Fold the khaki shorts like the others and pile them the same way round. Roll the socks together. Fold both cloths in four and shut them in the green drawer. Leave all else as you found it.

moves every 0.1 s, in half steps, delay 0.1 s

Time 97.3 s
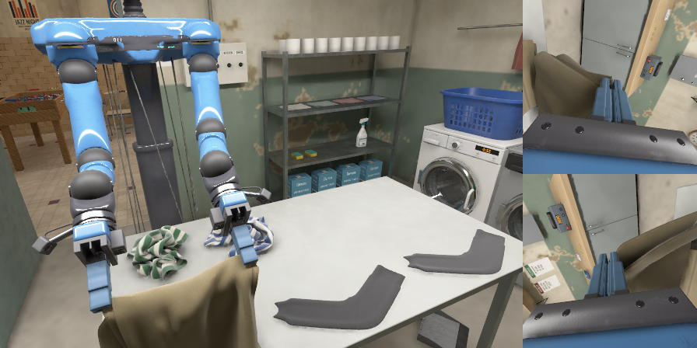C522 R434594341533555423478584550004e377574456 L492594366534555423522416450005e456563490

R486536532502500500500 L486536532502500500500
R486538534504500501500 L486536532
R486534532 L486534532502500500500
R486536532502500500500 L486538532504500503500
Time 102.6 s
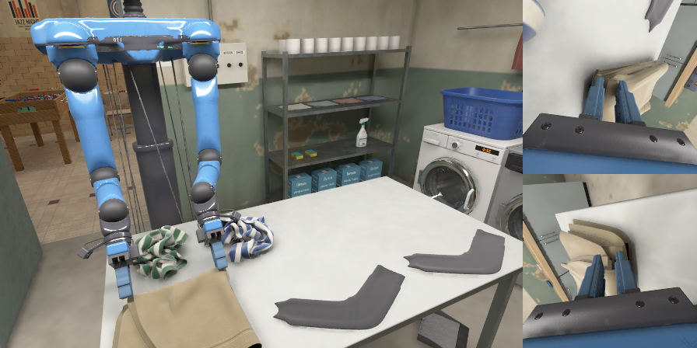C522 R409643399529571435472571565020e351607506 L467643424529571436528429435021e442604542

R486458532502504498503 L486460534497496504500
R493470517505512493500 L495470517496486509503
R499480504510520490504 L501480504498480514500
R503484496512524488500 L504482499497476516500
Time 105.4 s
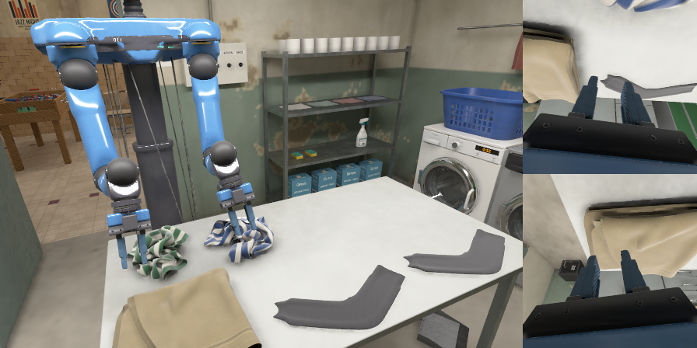C522 R418621401513590458588508546034e367599486 L485621435526589463590491542037e450598528

R508496499511526486505 L512494502495472517500
R508494499511526486500 L508496501497472518500
R506494499511524486500 L508496503497474516503
R504496501513524486500 L506496503497474518500
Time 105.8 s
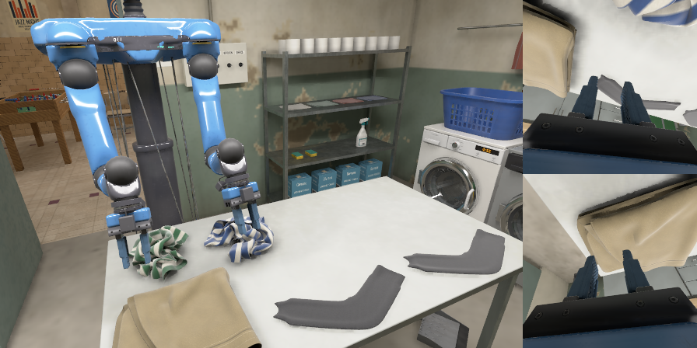C522 R420620401515592463596496528039e368597483 L488620435521592466579505561037e453597526

R502498500510520490500 L502496500498480514500
L502498500499490506500
hold
hold
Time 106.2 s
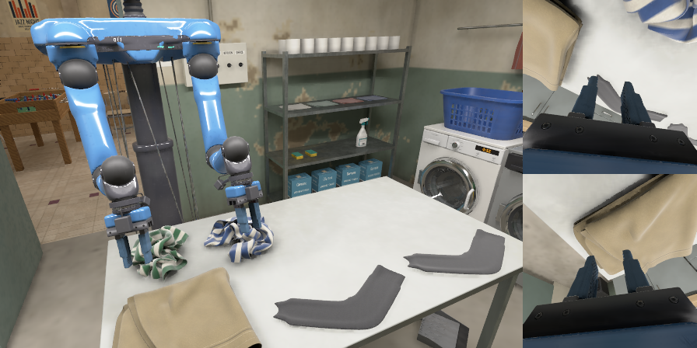C522 R421620401517593467598487514039e369596481 L488620435517593467569513571037e454596524

hold
hold
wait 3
R502500500
hold
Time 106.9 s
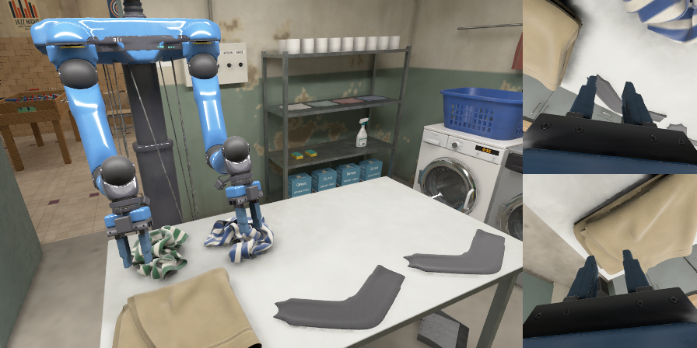C522 R421620401517593467598487514039e369596481 L489620435517593467569513571040e454596525

hold
hold
B500502500
B501509499
B503519498
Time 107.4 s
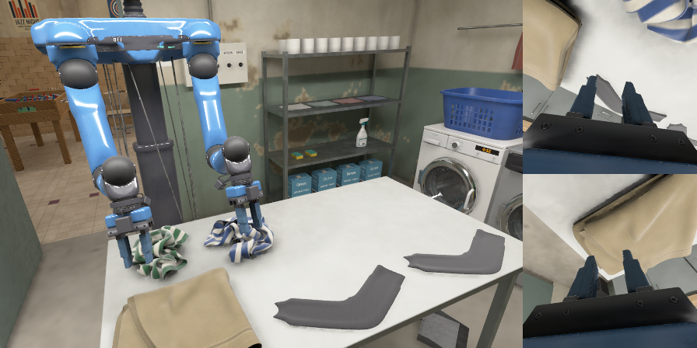C522 R421620401517593467598487514039e369596481 L489620436517593467569512571040e455596525

B505530497
B506539496
B507547495
B508553495
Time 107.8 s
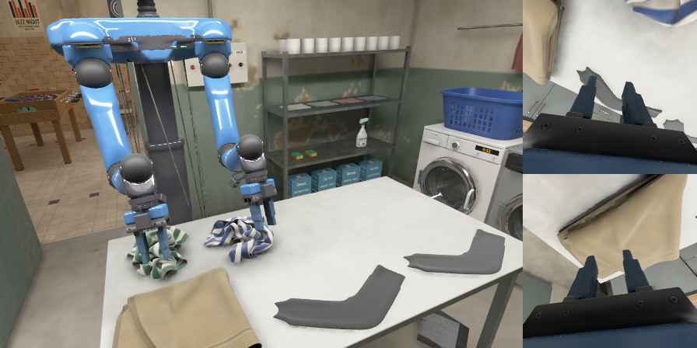C522 R433620405517593467598487513039e380596485 L501620439517593467570512571040e466596528

B508558494
B509561493
B510564493
B510565493
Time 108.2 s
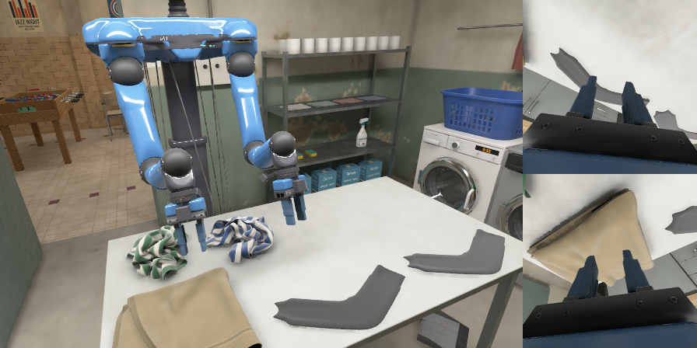C522 R456620413516593466598487512039e403596493 L524620445516593467571513569040e490596534

B509564493
B509561494
B509558495
B508552495
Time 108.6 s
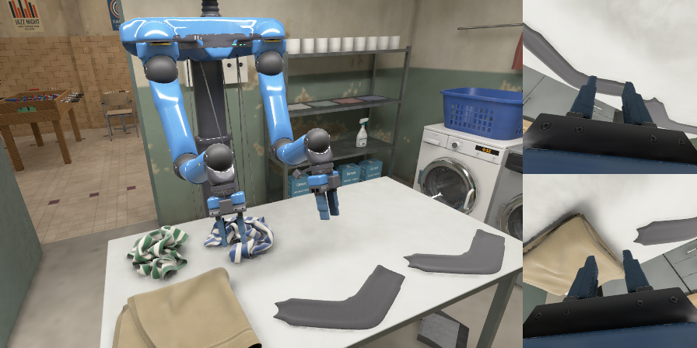C522 R481620420515593466599487510039e429596502 L550620452515593466572513568040e517596541

B506544495
B505536496
B504528497
B503518498
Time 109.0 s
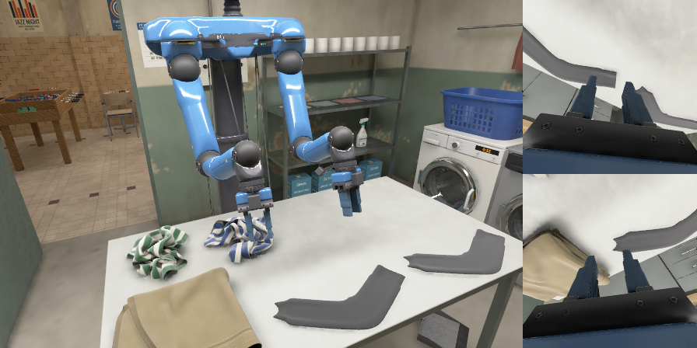C522 R497620425515593466599488508039e448596508 L567620455515593466573513567040e536596546

B501508499
hold
hold
hold
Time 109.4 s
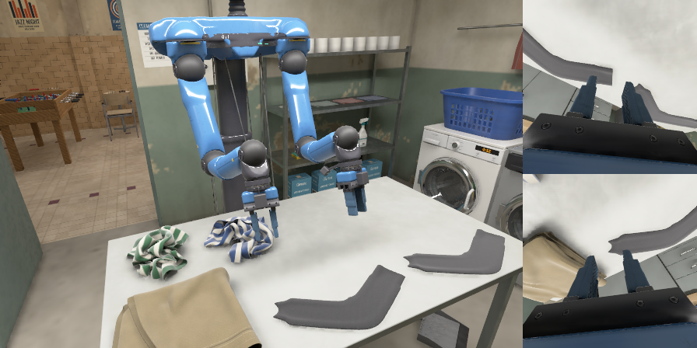C522 R499620425515593466599487508039e453596509 L569620456515593466574513566040e541596547

hold
L504500501
hold
hold
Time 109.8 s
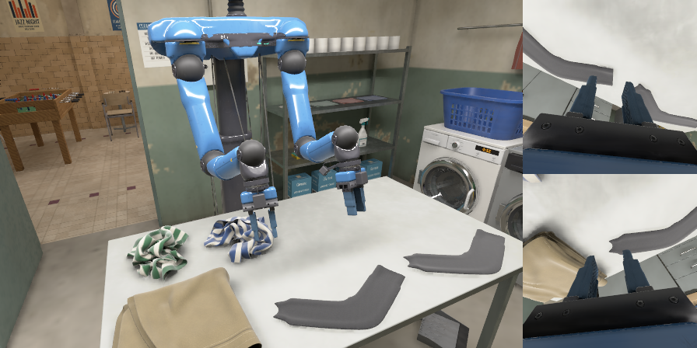C522 R499620426515593466599487508039e452596509 L569620456515593466574513567040e541596547

hold
R514498480506504503500 L506498477506496501500
R532498459511506508500 L519496453512494502500
R547498441513508508500 L528496434514492502500
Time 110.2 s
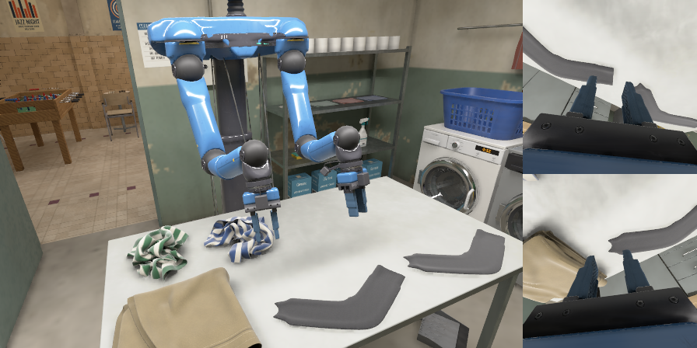C522 R501619423513594468599489506039e454594507 L570619452515594469572511568040e541594544

R554498435511508508500 L532500424514492502500
R552494438511508508500 L529498426514494502500
R544494445511506506500 L526494436512494502500
R536494456509506506500 L519492449510494502500
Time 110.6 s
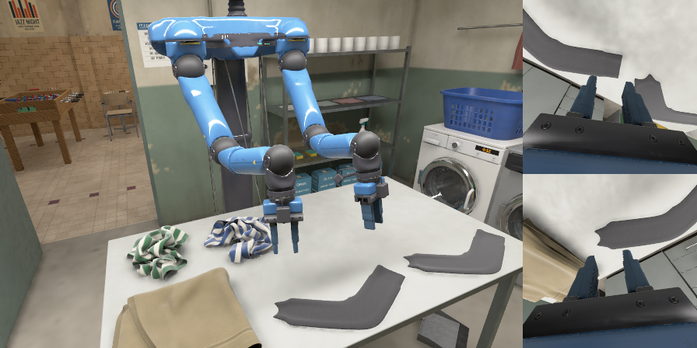C522 R512619409504597477600495499039e466578491 L577620436514597481568504573040e546579526

R528494466507506505500 L513492460510494502500
R521494473507506505500 L512494470508494501500
R513496484 L507496483504496501500
hold
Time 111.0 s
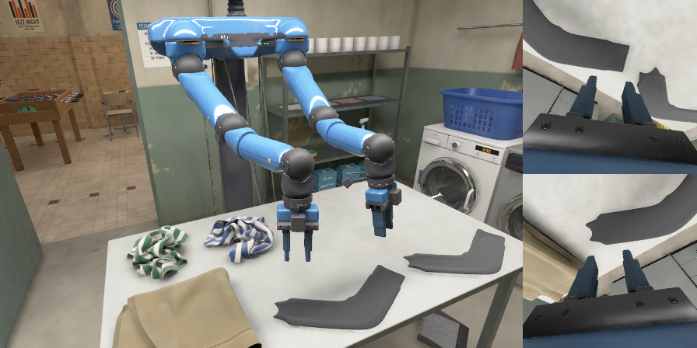C522 R518618401499599483600500494039e474556479 L580618428514598489565500576040e550559512

R500500502
L500498502
hold
R500506500e500506500 L500506500e500504498
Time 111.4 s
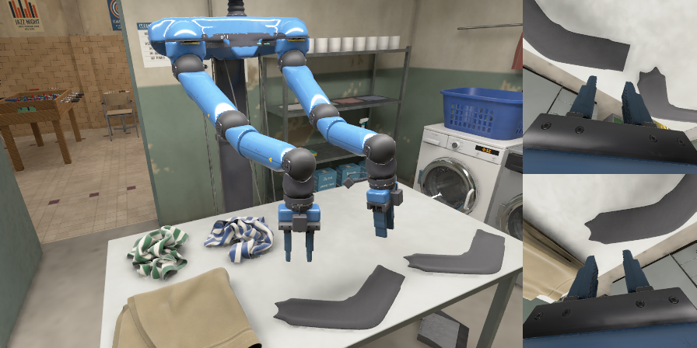C522 R518618401499598483600500494039e475554478 L580618428514598489565500576040e551557511

R500520500e500518500 L500520500e500516498
R500534500e500530500 L500534500e500530500
R500544500e500534498 L500544500e500534498
R500542500e502534498 L500544500e500534498
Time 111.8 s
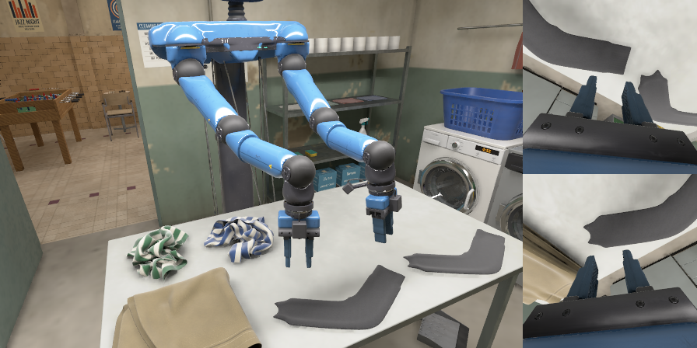C522 R518624401499598483600500494039e475558478 L580624428514598489565500576040e551560511

R500536500e500534498 L500538500e500534498
R500532500e500534500 L500532500e500536500
R500534502e500536500 L500532502e500536500
R500534502e500534500 L500532502e500534500
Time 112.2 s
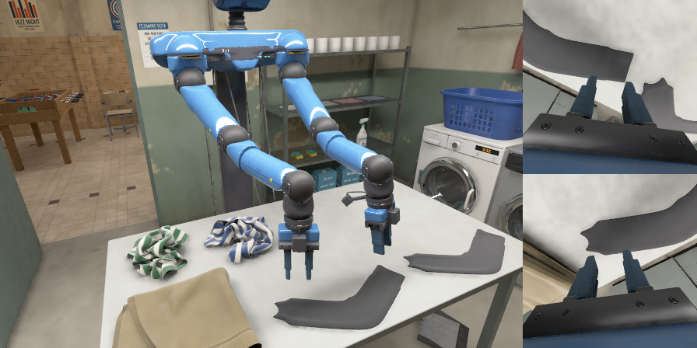C522 R518633401499598483600500494039e475565478 L580633427514598489565500576040e551568511

R500532500e500532500 L500532500e500532498
R500532500e500534498 L500534500e500534498
R500534500e500536500 L500534500e500536500
R500536500e500536500 L500534500e500536500
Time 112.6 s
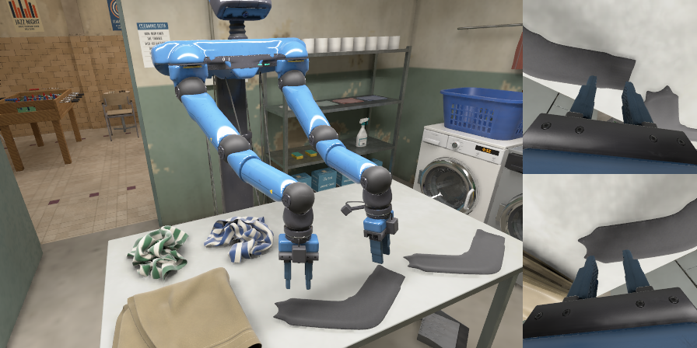C522 R518641401499598483600500494039e475573478 L580641428514598489565500576040e551576511

R500534500e500536500 L500534500e500536500
R500534502e500538500 L500534502e500538500
R500528502e500538500 L500528502e500538500
R500514500e500532500 L500514500e500530500
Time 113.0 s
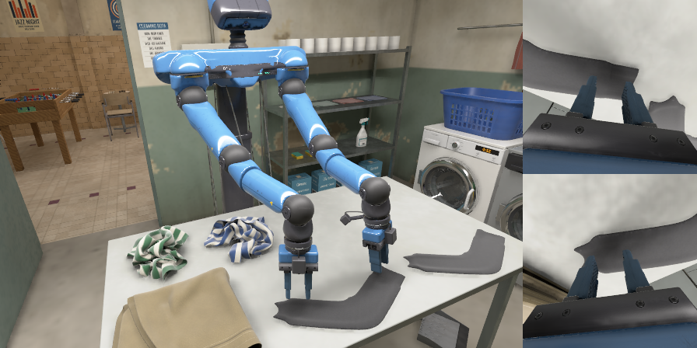C522 R518649401499598483600500494039e475581478 L580649428514598489565500576040e551584511

hold
hold
hold
hold
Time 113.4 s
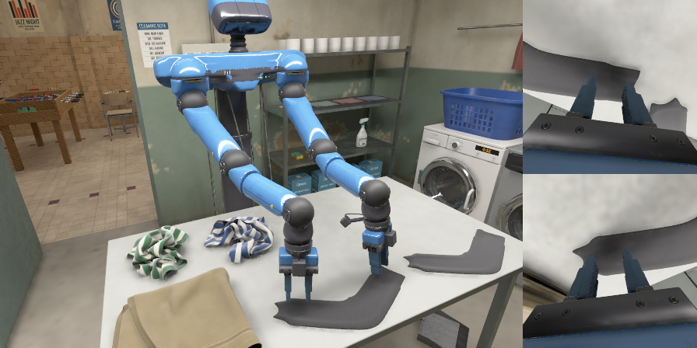C522 R518650401499598483600500494039e475585478 L580649427514598489565500576040e551588511

R500502502 L500502502
R500510502 L500510502
R500516502 L500518500
R500522500 L500522500
